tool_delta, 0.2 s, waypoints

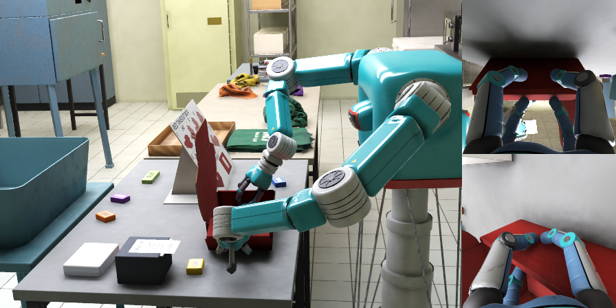R 5 670 1788, -58 81 4, 52 41 -75, 10, tips 0 -11 122, 12 0 122, 0 12 122, -12 0 122. L -19 653 1477, 6 55 84, -73 59 -34, 45, tips 0 29 123, 29 0 123, 0 -29 122, -30 0 123. Base. Camera 714, -1 28 96, 100 4 0

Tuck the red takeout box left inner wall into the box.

R498501501500500500490t500526480i463500464m500463465r538500463 L504502507499502500499t500500500i500500500m500500501r500500500 B500500500
